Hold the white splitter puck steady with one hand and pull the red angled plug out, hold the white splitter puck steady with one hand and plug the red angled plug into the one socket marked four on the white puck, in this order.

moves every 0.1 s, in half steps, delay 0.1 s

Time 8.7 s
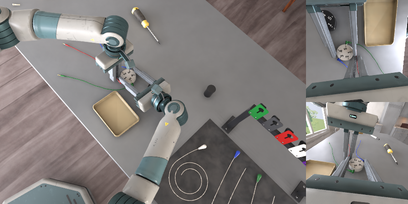C567 R495707362438536570575500566058e499676238 L483713360495600495430493429010e401652364

hold
hold
hold
L499496496500500500490
hold
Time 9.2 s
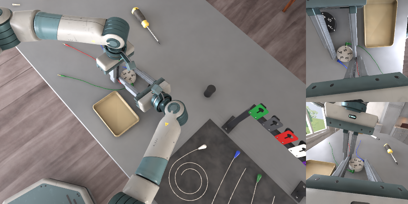C567 R495707362438536570575500566058e499676238 L484713359495600495430493429010e402652363

hold
R499496496
hold
hold
R501496496 L495498497
R504496497 L493498497
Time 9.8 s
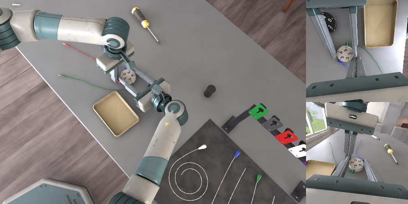C567 R495707362438536569574500567058e499676239 L484713359495600496430493429003e402652363

L489498498
R508496497 L487498496
L483498497
R512498496 L483498495
R512498496 L479498495
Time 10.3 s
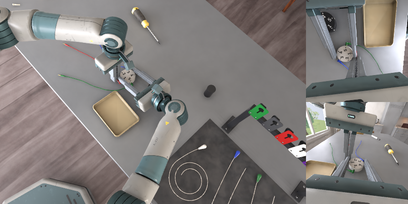C567 R495707362437536569574501567058e499675239 L483713359497600495430494429003e401652364

R509498494 L479498495
R505498493 L475498498
R495496493 L481498497
R491496493 L485498496
hold
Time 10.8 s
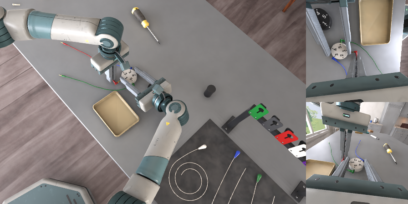C567 R496707362438536570575500566058e499675239 L479713358495600495430493429003e398652364

L495496497
hold
hold
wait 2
R497496494500500500517
L498494498
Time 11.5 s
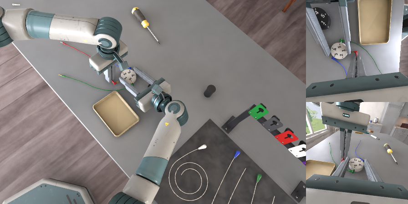C567 R496707362438536570575500566058e499676238 L478713358495600495430493429003e397652365

R499490494498504498500 L495488497500492500500
R501484492493508495500 L493482497500480500500
R500478490487514492500 L494476499500468500500
R500476486483518493500 L496472503500458500500
R497478484483520493500e514526471 L503470506498454500500
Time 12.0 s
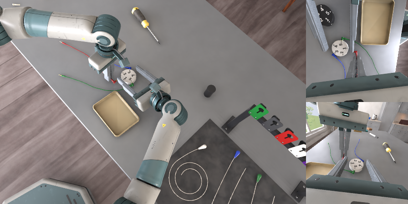C567 R496705361443542571578501563075e501679235 L478710358496600495439493421003e396651365

R499482484483522493500 L511474506498450500500
R497488484483524495500 L517480507498450500500
R499492484481524495500 L522486509498450500500
R497494484483524495500 L526488510498450502500
R498494486483526495500 L528492508498450502500
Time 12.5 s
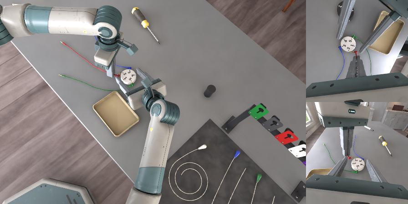C567 R496703359457554573587505548075e504684229 L481706360498600492470491405003e397650365

R496496488485526496500 L529494505498450502500
R496496490485528496500 L529494503498450502500
R496496490487528496500 L527494504498450502500
R497496492487528494500 L527496502498450502500
R499496494489528496500 L529496501498450502500
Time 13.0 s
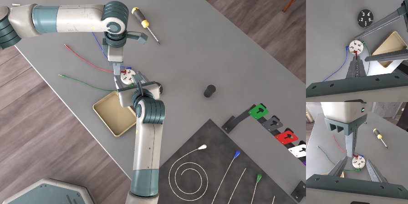C567 R495703357473563573595506530075e505685227 L486705362499599489506489401003e402650364

R499496494489530496500 L528496499498450502500
R499496496491530495500 L528496499498450502500
R499496496491530495500 L528498497498450502500
R499496496493530495500e488496514 L526498498497450505500
R500496498493532495500e496488513 L526498498497450505500
